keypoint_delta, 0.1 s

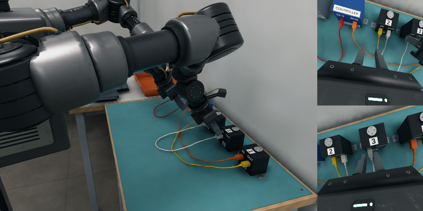R 208 452 745, 53 84 15, 28 0 -96, 22. L 89 413 879, 52 84 15, 27 0 -96, 29. Base. Camera 522, 0 43 90, 100 0 0

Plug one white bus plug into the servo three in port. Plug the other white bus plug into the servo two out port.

R475461483499499511505498490 L500500500 B500500500
